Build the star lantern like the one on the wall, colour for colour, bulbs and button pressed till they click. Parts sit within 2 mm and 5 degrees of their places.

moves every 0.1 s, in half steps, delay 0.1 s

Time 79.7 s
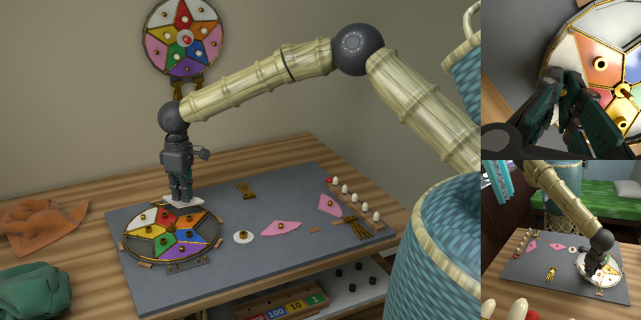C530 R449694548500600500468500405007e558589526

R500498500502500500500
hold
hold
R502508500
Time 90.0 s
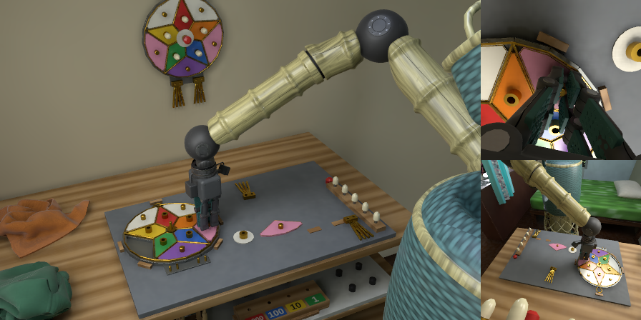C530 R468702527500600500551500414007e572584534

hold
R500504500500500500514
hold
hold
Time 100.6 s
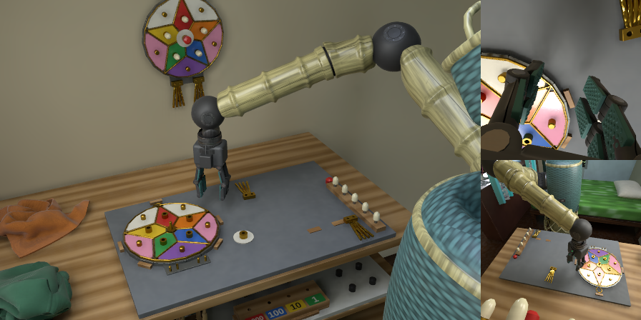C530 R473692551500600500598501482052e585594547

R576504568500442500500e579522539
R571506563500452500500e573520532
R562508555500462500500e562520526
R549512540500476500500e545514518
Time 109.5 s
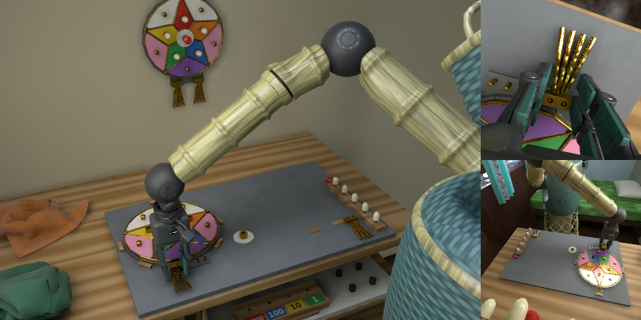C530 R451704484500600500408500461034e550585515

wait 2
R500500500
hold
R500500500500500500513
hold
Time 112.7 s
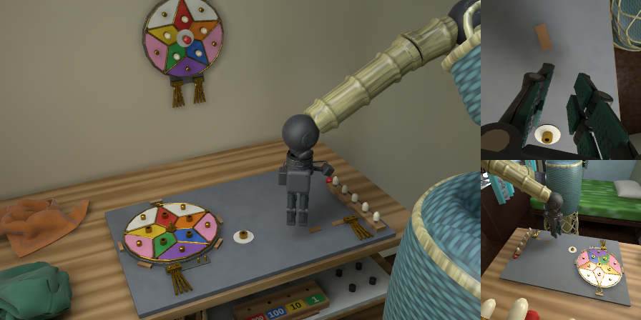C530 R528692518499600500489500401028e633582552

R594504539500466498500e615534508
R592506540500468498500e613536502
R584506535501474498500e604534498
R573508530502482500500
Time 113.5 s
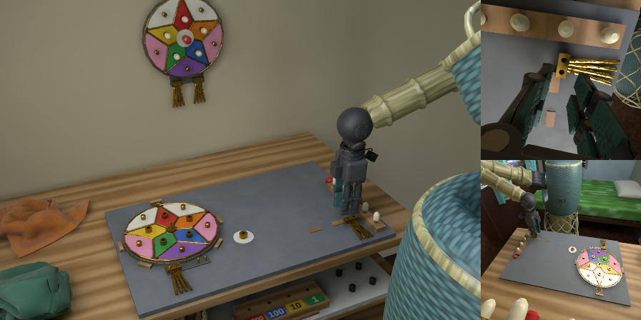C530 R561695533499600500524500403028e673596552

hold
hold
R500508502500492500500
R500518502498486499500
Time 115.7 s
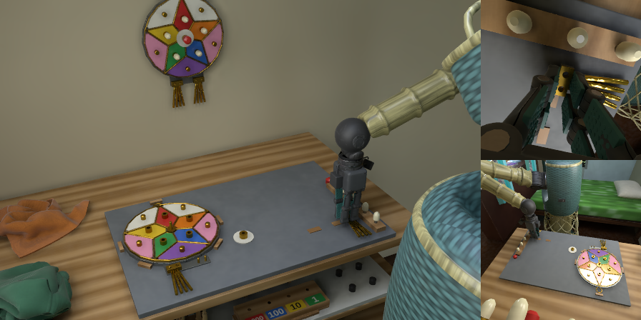C530 R561703534501600497535497406015e670599555

R463508492
R481516496
R494512499
hold
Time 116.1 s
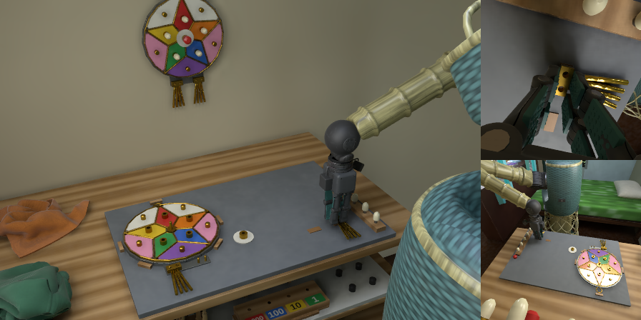C530 R554704532500600500535500406015e662597556

hold
R500500500500500500510
hold
hold
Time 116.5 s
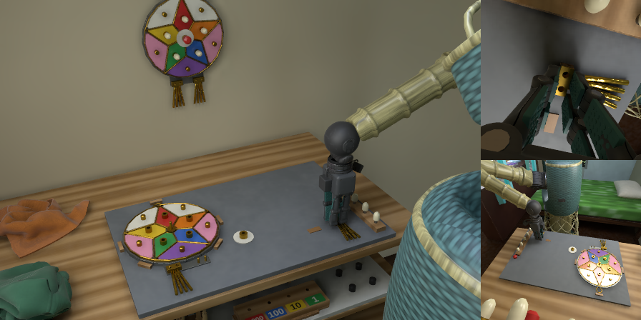C530 R554704532500600500535500406017e661597557

hold
hold
hold
R500482500500500500526
R500468500500506500500
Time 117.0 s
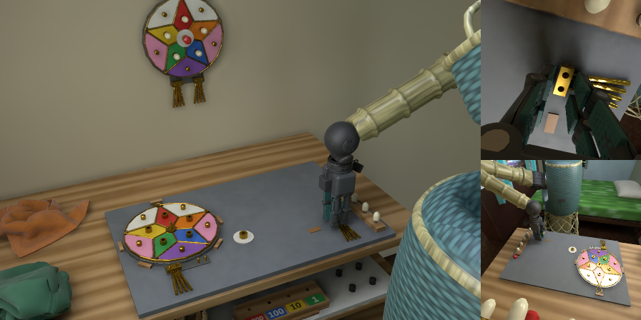C530 R554704532500600500535500406025e661597557

R500472498500522500500
R500486498500538500500e503488493
R500494500500552500500e499490494
R500494500500560500500
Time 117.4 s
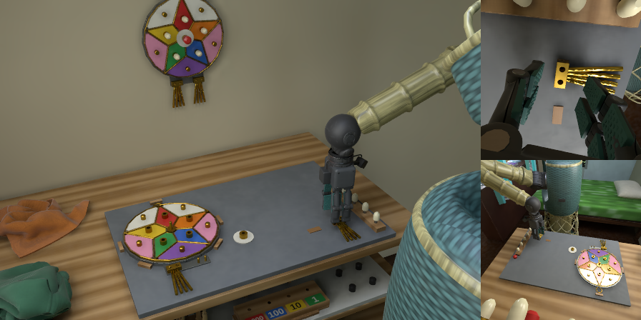C530 R554699532500600500515500401051e663594555

R500494498500562498500e494482491
R500494498500564498500
R500496498500564500500e496482491
R500494498500564500500
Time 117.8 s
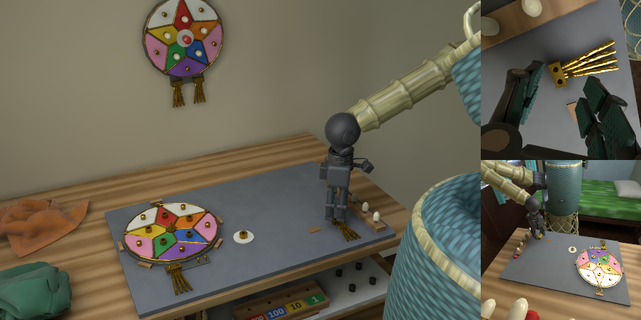C530 R554698532500600500469500405051e662591553

R500494498500564500500e494482491
R500496498500564500500
R502496500500562498500
R501494498500562498500e496480491
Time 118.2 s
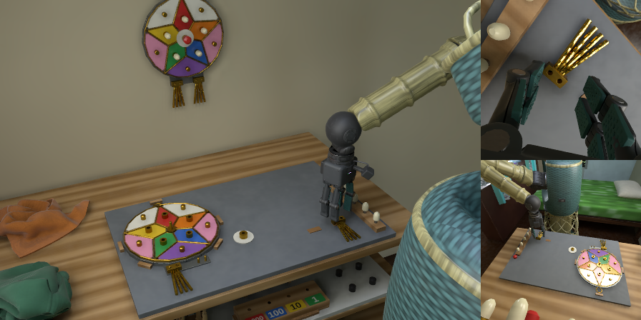C530 R554697532500600500429500430051e661586551

R500494498500556500500
R503496497500548500500
R514496489500530500500
R522496480500512500500
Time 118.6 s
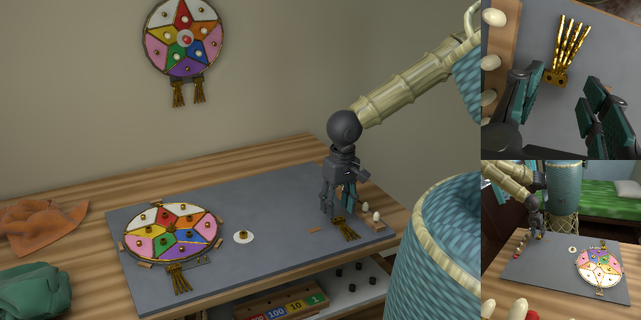C530 R555696531500600500407500463051e660582548

R517496486
hold
R500500498
hold
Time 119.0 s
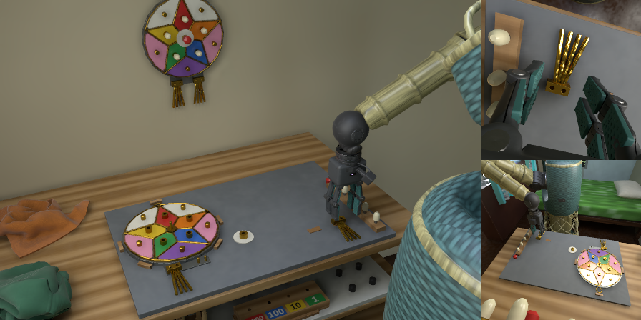C530 R558695529500600500406500465051e663581547

hold
hold
R498510500e497510507
R498518500500502500500
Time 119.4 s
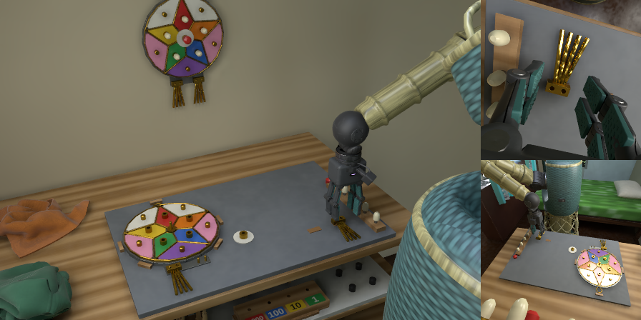C530 R558696529500600500406500465051e663581547

R498526500
R498528500
R500528500
R500524500
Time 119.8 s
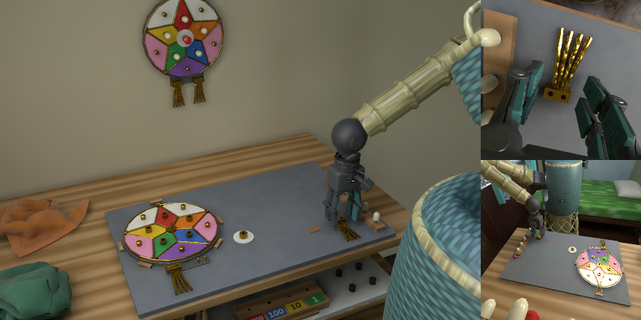C530 R557701529500600500406500465051e660583549

R500518500
R500510500e497510507
R500504498
hold
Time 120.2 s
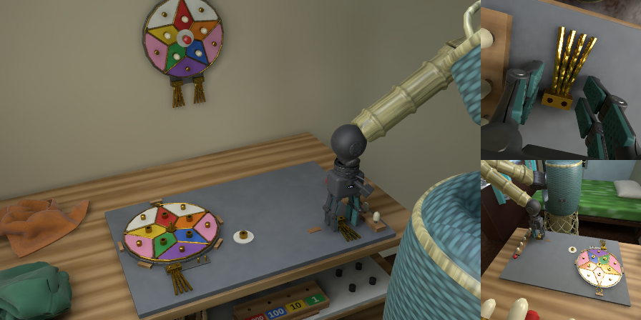C530 R557705529500600500406500466051e658584550

hold
R500500500500500500481
hold
hold
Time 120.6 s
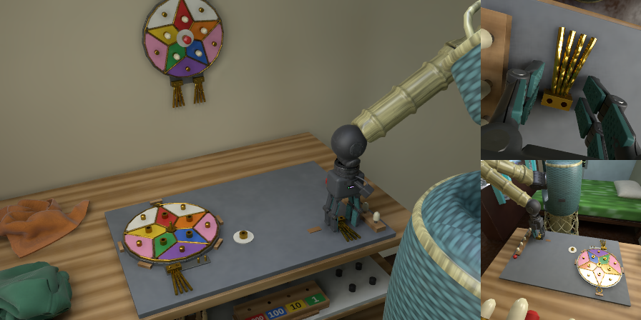C530 R557705529500600500406500465045e658584550

hold
hold
hold
R500480498
R500460498
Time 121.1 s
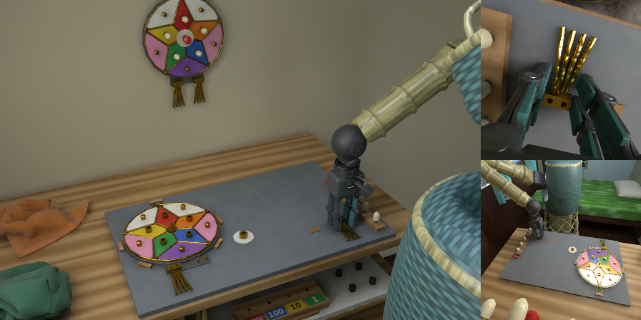C530 R557705529500600500406500465034e658584550

R495438497e520480481
R486428493e514476480
R465426482e485466481
R441436469e449460483
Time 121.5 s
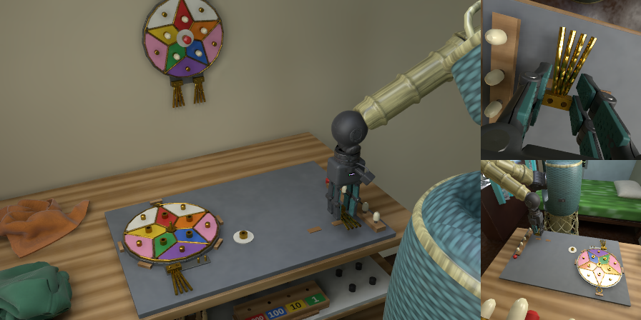C530 R556693529499600500406499466034e662580547

R418462458e413464490
R406488452500498498500e390472495
R402500451e382478495
R402500449e383482493
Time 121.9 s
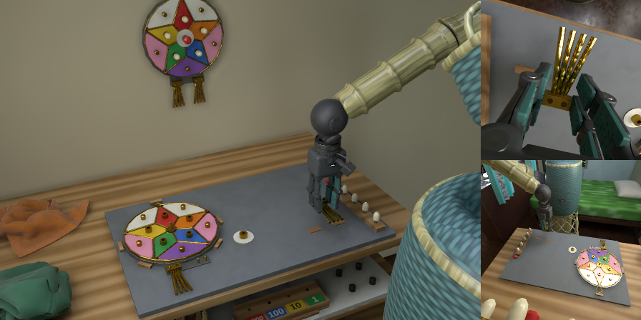C530 R540684520500600500406501465034e645572544

R401500447500498502500e386486488
R399500448e388492486
R400500450e393498482
R402500449499498502500e394502478
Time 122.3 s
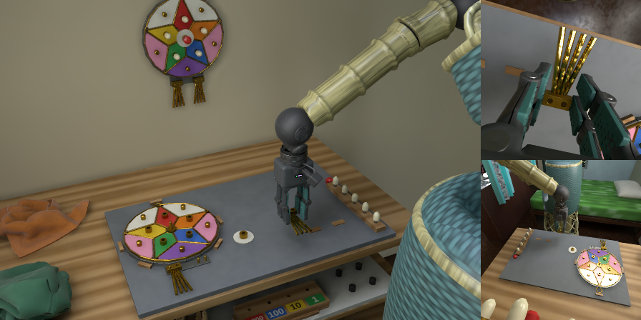C530 R517684508501600501407501464034e614569540

R402500449e397504475
R399500448e397506473
R399502448e400510470
R400502450500498500500e402514468
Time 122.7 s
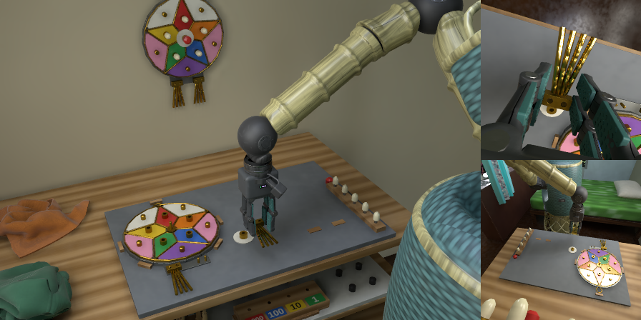C530 R498684498500600500407500463034e598569535

R402506451e406518467
R409516454e412522467
R430540463e425530477
R456558478
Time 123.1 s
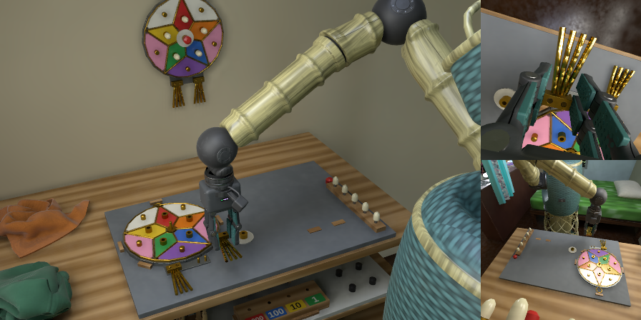C530 R477686487501600500408501462034e577573528

R480562492
R491550498
R498528500
hold
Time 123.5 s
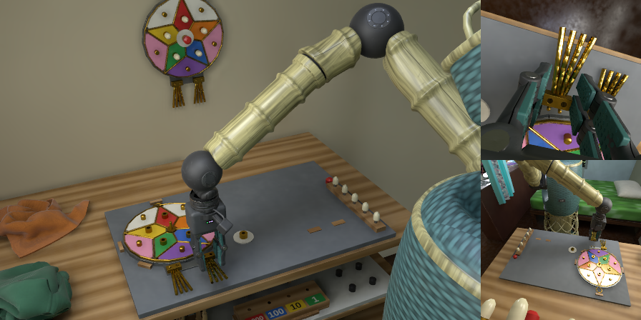C530 R471697483501600500408501462034e566579525

hold
hold
R494498510e503510512
R489500521500498500500
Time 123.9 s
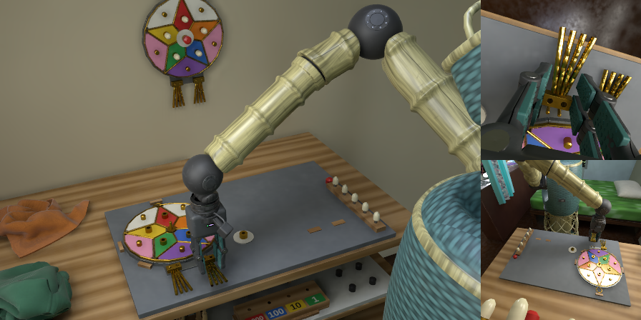C530 R471699484500600500408500462034e566580526

R486502528
R486502528
R489502521
R491504514
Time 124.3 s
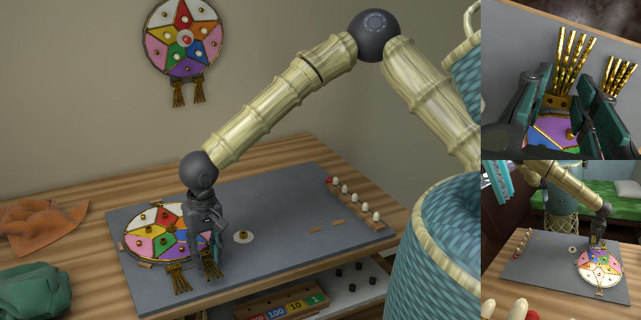C530 R468699489500600500408500461034e566582528

R496506507
R499506502
R499506502
R500506500
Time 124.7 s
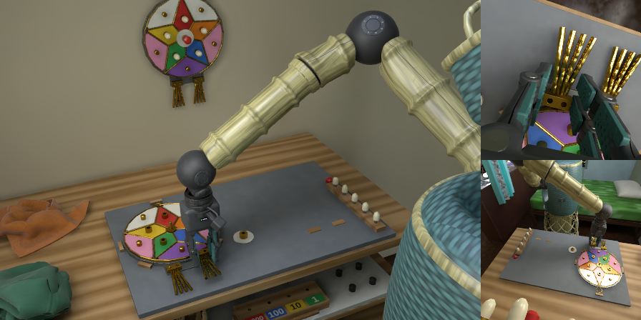C530 R467700491500600500408500461034e566583528

R500510500
R500512500
R500514500e497512507
R500514500
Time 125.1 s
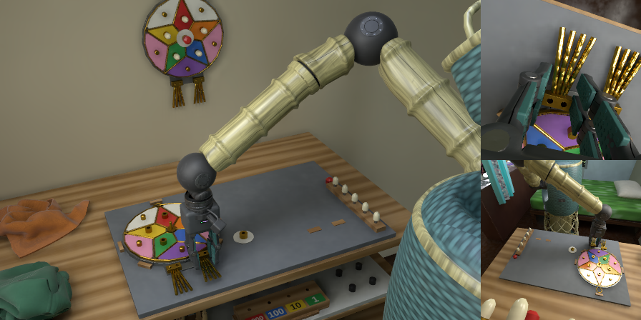C530 R467702491500600500408500461034e565583528

R500510500
R500506498
R501504498
hold
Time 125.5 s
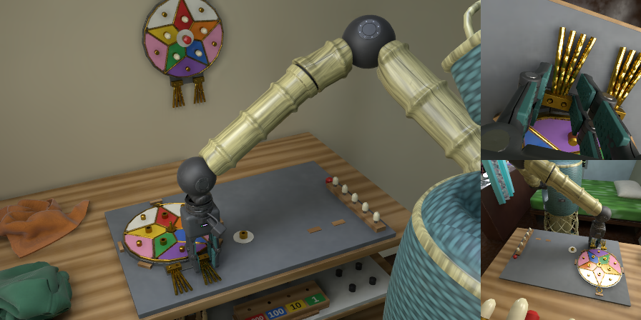C530 R467704491500600501408500461034e564585529

hold
hold
R500500498498500500513
hold
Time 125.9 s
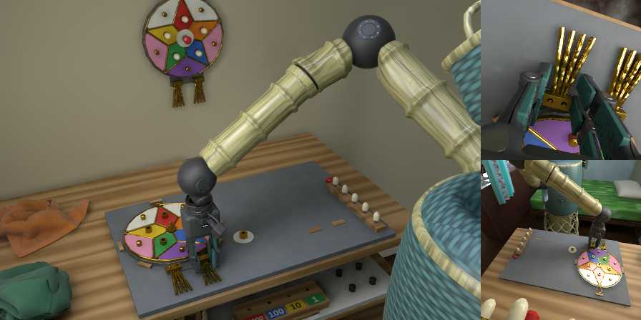C530 R467705491500600501408500461034e564585529

R500500500500500500500
hold
hold
hold
R500482500
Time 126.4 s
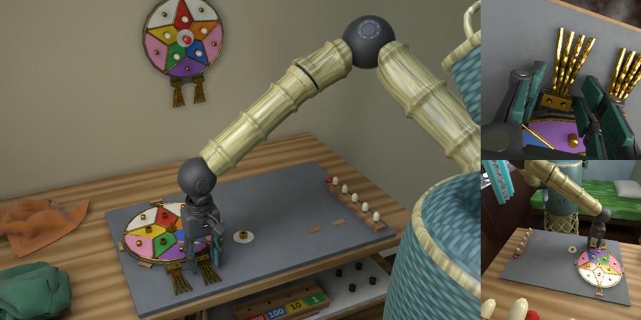C530 R467705491500600500408500461047e564585529

R502462501500500500491
R514446505500498500500e531474503
R531440509500496500500e548470511
R556444518500494500500e566466519
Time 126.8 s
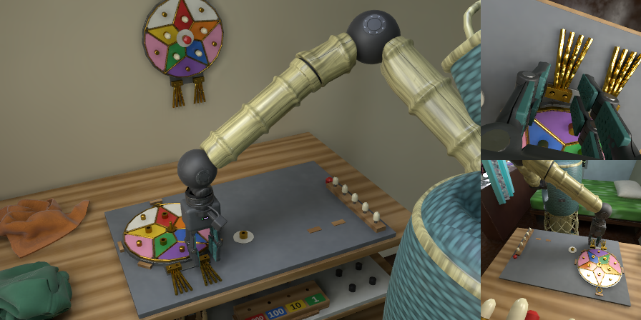C530 R468698492500600500408500461038e568582529

R578452525500492500500e585464527
R593464527500490500500e594472531
R598474530500488500500e598478532
R600484532500486498500e598486532
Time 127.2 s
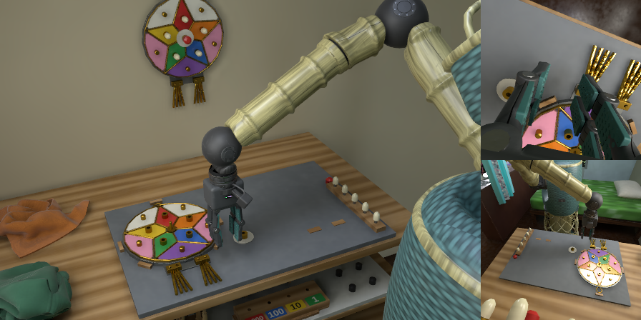C530 R483687496499600500410500456038e585575534

R602488533500486498500e602490531
R602492533500486498500e604496531
R602494533500484500500e605500528
R602498533500484498500e607504526
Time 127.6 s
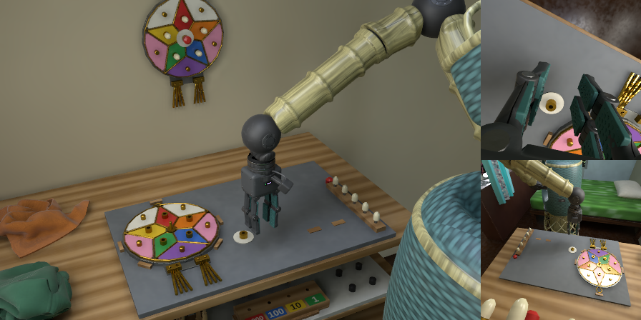C530 R505684503499600500415499447038e607572541

R602500533500484498500e608510522
R602500531501484498500e611514519
R604500531501484498500e615518516
R602502533500484498500e616522512
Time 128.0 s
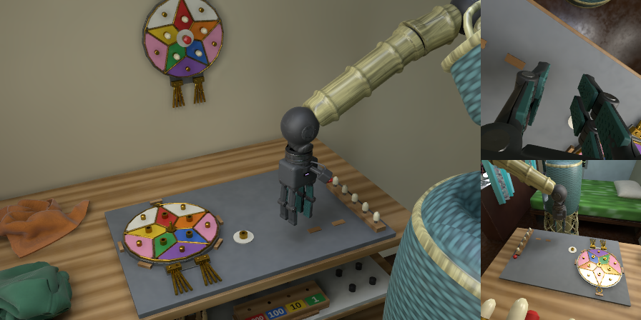C530 R527684511499600500422499437038e631574546

R601502534500484498500e619528507
R602504533501484498500e622534504
R602504533502486500500e625538497
R600504532500488500500e625542491
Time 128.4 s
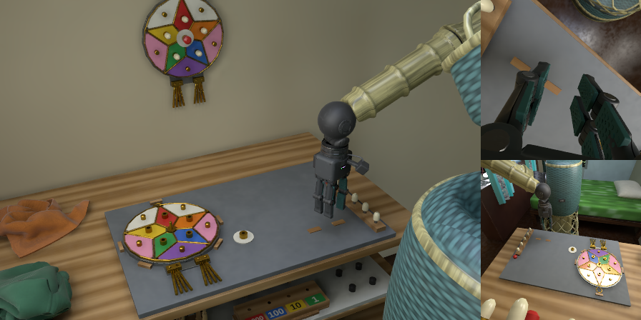C530 R549684518499600500430500428038e657580548

R598506530500488498500e620550488
R589508528501490498500e609552484
R578510525501494498500e593550484
R560512521501496498500
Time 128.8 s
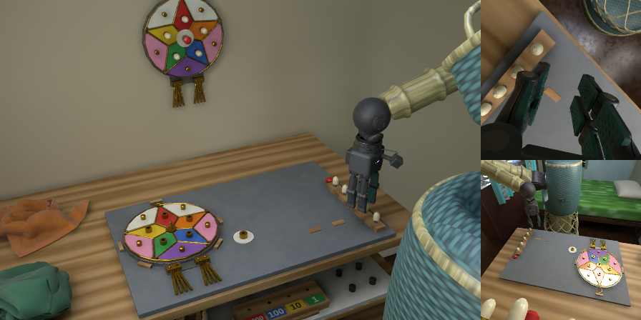C530 R570685524499600500437499423038e684591545

R541514515
R520510508
hold
R500500500
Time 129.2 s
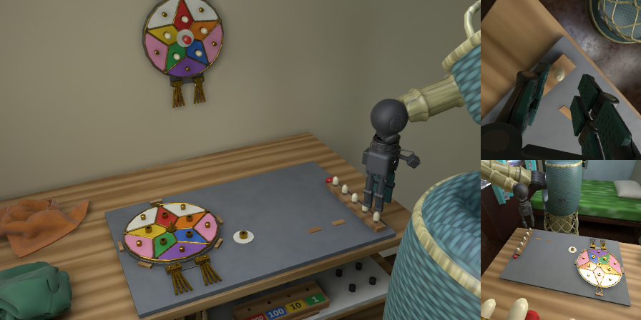C530 R579688528499600500438500421038e695598543

hold
R500502500
R502510500
R502522500
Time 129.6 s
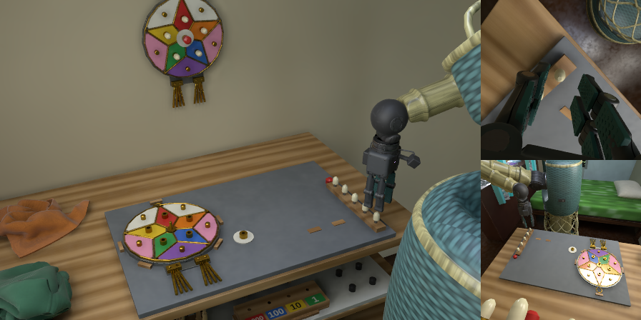C530 R580688528500600500438500421038e695598543

R502532501
R502538501
R500536500e493516512
R500530498
